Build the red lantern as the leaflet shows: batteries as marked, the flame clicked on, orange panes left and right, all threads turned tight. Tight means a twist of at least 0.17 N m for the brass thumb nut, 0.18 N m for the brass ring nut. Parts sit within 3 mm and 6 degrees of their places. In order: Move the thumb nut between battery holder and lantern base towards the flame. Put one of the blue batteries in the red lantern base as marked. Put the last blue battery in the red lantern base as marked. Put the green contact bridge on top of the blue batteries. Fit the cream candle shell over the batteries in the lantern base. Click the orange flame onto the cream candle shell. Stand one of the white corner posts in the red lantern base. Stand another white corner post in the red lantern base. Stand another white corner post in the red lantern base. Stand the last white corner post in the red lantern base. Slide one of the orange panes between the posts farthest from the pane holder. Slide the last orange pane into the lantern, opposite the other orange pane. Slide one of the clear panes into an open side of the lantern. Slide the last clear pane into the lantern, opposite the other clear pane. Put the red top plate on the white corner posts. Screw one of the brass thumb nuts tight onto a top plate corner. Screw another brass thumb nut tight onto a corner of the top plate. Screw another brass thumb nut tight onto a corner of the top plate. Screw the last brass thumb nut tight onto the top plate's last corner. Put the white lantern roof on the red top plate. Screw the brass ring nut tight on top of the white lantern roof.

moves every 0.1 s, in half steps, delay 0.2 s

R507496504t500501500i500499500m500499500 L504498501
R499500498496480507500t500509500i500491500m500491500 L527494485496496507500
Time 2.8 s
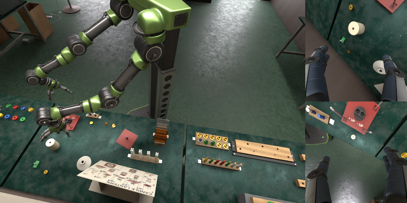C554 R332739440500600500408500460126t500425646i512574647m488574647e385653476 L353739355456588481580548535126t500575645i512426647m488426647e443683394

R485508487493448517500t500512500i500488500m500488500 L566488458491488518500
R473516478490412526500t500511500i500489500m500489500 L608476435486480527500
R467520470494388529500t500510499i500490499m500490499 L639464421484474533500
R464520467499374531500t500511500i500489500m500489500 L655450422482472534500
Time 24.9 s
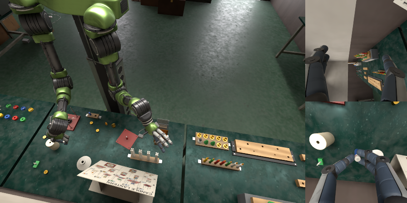C554 R361751353500600500600500505004t500489645i512510647m488510647e355701437 L523689322559514420492599512126t500575645i512426647m488426647e448708425

R406458604498516499500
R408462632494516500500
R422464650492514500500
R443474663491510502500
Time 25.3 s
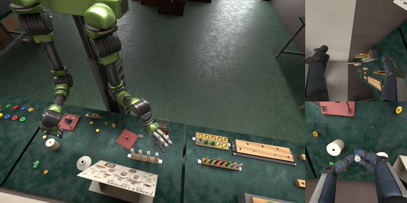C554 R349745364500600499600500498004t500489645i512510647m488510647e351704445 L522689322559514420492599512126t500575645i512426647m488426647e448708425

R463492668496508501500
R482526659504502501500
R497562643510498501500
R504596609511496499500
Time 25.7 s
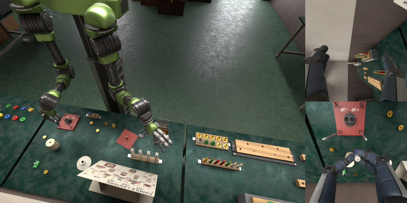C554 R340742389500600495600500492003t500489645i512510647m488510647e346708470 L522689322559514420492599512126t500575645i512426647m488426647e448708425

R507616577506496500500
R505612547
R505592526
R502558513
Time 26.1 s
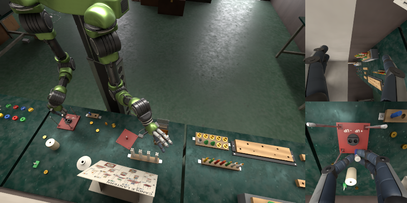C554 R340757406500600499600500494004t500489645i512510647m488510647e343706488 L522689322559514420492599512126t500575645i512426647m488426647e448708425

R500530506
hold
hold
hold
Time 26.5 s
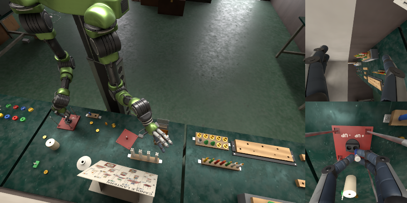C554 R341766408500600500600500495004t500489645i512510647m488510647e342705491 L522689322559514420492599512126t500575645i512426647m488426647e448707425

hold
hold
hold
R500500500
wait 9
R497500503502500499500
R495502505504500495500
R492504506504500493500
R492506506
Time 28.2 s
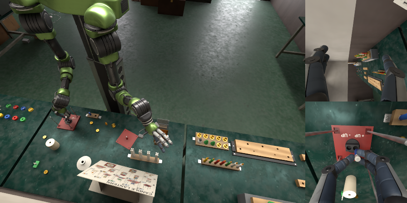C554 R341766408500600500600500495004t500489645i512510647m488510647e342705491 L522689322559514420492599512126t500575645i512426647m488426647e448708425

R492508506501500496500
R496510505
R499512504501500498500
R499512502
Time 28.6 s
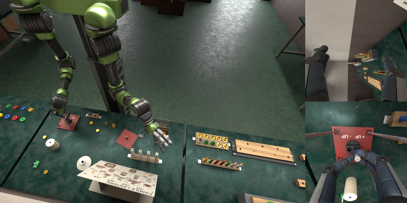C554 R339767408503600502600497495004t500489645i512510647m488510647e343705491 L522689322559514420492599512126t500575645i512426647m488426647e448708425

R499514502t500502499i500496498m500495497
R499514502
R499514502
R499514502
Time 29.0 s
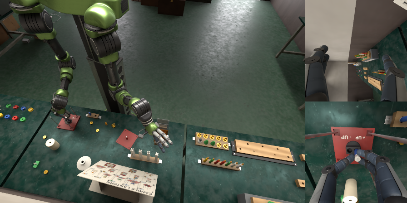C554 R339769408504600502600496495003t500489645i512510647m488510647e343705491 L522689322559514420492599512126t500575645i512426647m488426647e448708425

R499514502
R499514502
R500512500t500504499i500498499m500497499
R499512502
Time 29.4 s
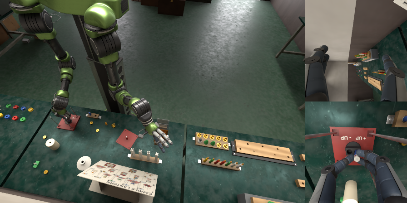C554 R339772409504600502600496495004t500488645i512509646m488509646e343705491 L522689322559514420492599512126t500575645i512426647m488426647e448708425

R499510502
hold
hold
hold
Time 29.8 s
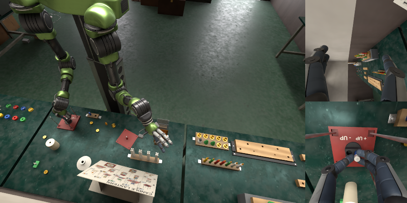C554 R339774408504600502600496494004t500488645i512509646m488509646e343705491 L522689322559514420492599512126t500575645i512426647m488426647e448708425

hold
Rt500502499i500498499m500498499
Rt500501500i500499500m500499500
Rt500499500i500501500m500501500
Rt500497500i500503500m500503500
Rt500496500i500504500m500504500
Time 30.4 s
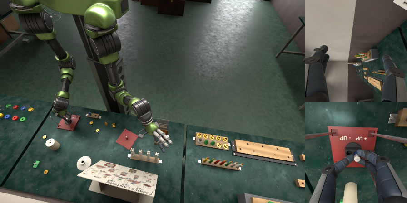C554 R339774408504600502600496494004t500488645i512510646m488509646e343705491 L522689322559514420492599512126t500575645i512426647m488426647e448708425

R499496502t500495500i500506500m500506500
R499484502
R499468502
R499450502
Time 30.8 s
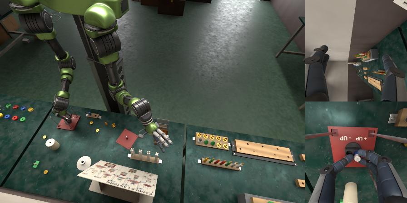C554 R339774408504600502600496495011t500484646i512513646m488513646e343705491 L522689322559514420492599512126t500575645i512426647m488426647e448708425

R502432501
R511406499494512500500
R520384495484528499500
R528386496462552495500
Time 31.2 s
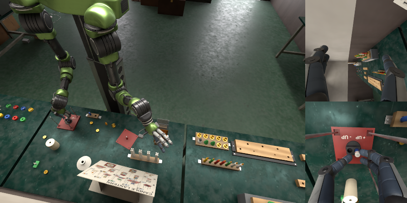C554 R339769408504600502600496495017t500482646i512516646m488516646e343705492 L522689322559514420492599512126t500575645i512426647m488426647e448708425

R534402497443574488500
R540424499434590477500
R542442499435600465500
R546454501448606448500
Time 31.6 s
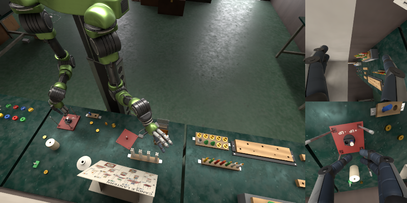C554 R343751407504599484596492473017t500482646i512516646m488516646e341704495 L522689322559514420492599512126t500575645i512426647m488426647e448708425

R548464499462610435500
R550470500480612424500
R554478501494610417500
R555484505508608413500
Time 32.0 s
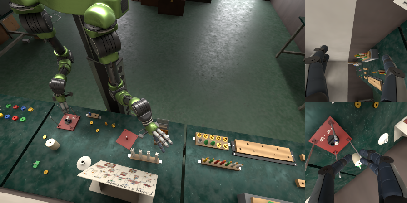C554 R350742406507587451563458435017t500482646i512517646m488516646e338701504 L522689322559514420492599512126t500575645i512426647m488426647e448708425

R554490509518608414500
R552494515531608419500
R551498517546608428500
R547500518558604444500
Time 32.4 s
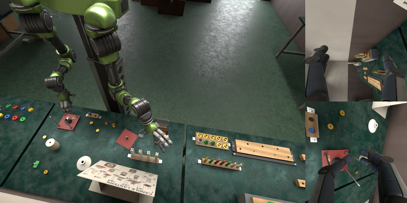C554 R359739406513582444494445417017t500482646i512517646m488516646e342700506 L522689322559514420492599512126t500575645i512426647m488426647e448708425

R543500518566600458500
R538504519570594474500
R535506522572592487500
R534512526567598498500
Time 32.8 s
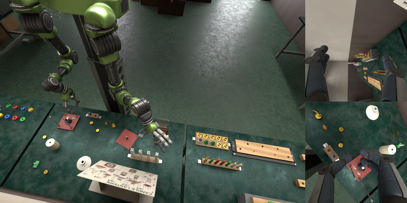C554 R367739409513591460433478429017t500482646i512517646m488516646e345702503 L522689322559514420492599512126t500575645i512426647m488426647e448708425

R534516533559608504500
R535526539541620503500
R534538547523630500500
R531552551509630498500
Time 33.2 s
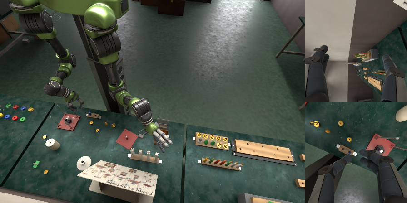C554 R372741413503600491405500470017t500482646i512517646m488516646e342704496 L522689322559514420492599512126t500575645i512426647m488426647e448708425

R527570551501620498500
R521596543496584499500
R517616536
R510614524
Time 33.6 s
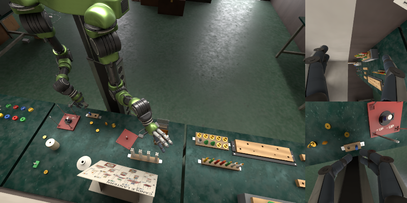C554 R377749420499600502408499538017t500482646i512517646m488516646e333699507 L522689322559514420492599512126t500575645i512426647m488426647e448708425

R504598516
R502564509
hold
hold
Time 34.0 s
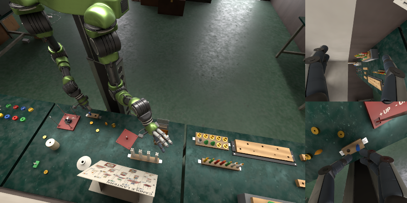C554 R379766425500600501417500556017t500482646i512517646m488516646e325697510 L522689322559514420492599512126t500575645i512426647m488426647e448708425

hold
hold
hold
hold
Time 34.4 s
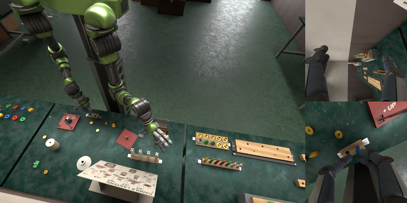C554 R379770425500600500417500556017t500482646i512517646m488516646e325697509 L522689322559514420492599512126t500575645i512426647m488426647e448707425

R496512501
R491526502
R491536502
R496538501
R498536499
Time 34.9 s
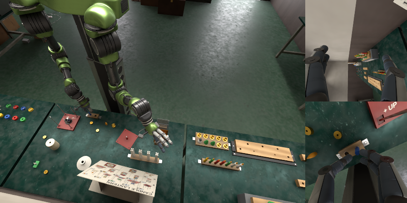C554 R379772425500600500417500556017t500482646i512517646m488516646e325697509 L522689322559514420492599512126t500575645i512426647m488426647e448708425

R500530500
R500520500
R499512502
hold
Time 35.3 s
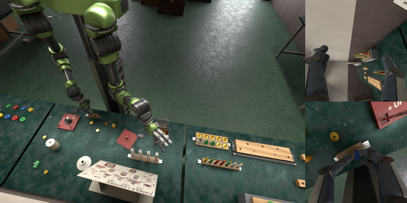C554 R378778425500600500417500556017t500482646i512517646m488516646e326697509 L522689322559514420492599512126t500575645i512426647m488426647e448708425

hold
hold
Rt500504500i500496500m500496500
Rt500505500
Rt500505500i500496500m500496500
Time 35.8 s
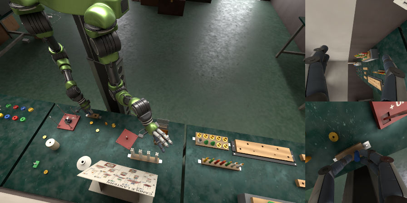C554 R378779425500600500417500556017t500482646i512516646m488516646e327697508 L522689322559514420492599512126t500575645i512426647m488426647e448708425

Rt500505500i500496500m500496500
Rt500505500i500496500m500496500
Rt500505500i500496500m500496500
Rt500501500i500499500m500499500
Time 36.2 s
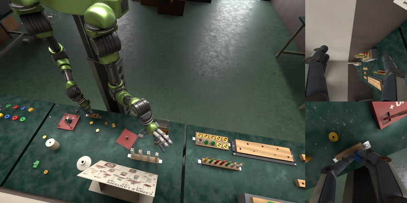C554 R378779425500600500417500556007t500488646i512512646m488512646e327697508 L522689322559514420492599512126t500575645i512426647m488426647e448708425

Rt500504498i500498499m500498499
R499498502m500497498
R499486502t500506497i500496498m500495498
R499472502t500505498
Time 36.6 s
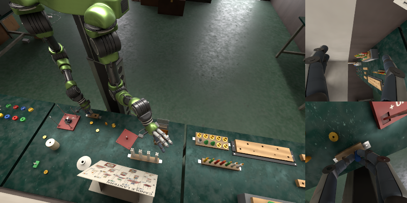C554 R378779425500600500417500556004t500490646i512511647m488511647e327697508 L522689322559514420492599512126t500575645i512426647m488426647e448708425

R500462500i500496499
R500456500
R500448500500502500500
R498438499
